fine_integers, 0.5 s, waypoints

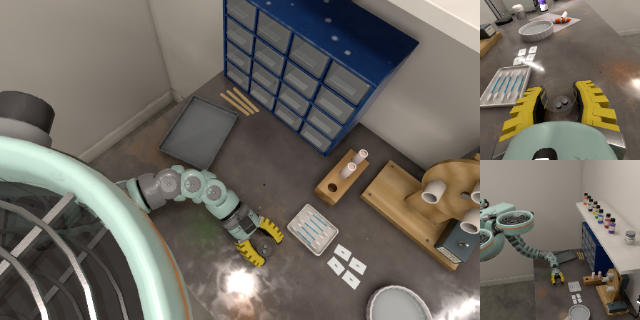R 257 -491 29, -60 -67 -43, -75 67 1, 41. Camera 171 -402 699, 42 -4 -91, -1 -100 4
25681,-49123,2856,8442,-18684,5245,4126

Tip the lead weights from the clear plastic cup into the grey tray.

26202,-48975,5560,8462,-18687,5261,3547
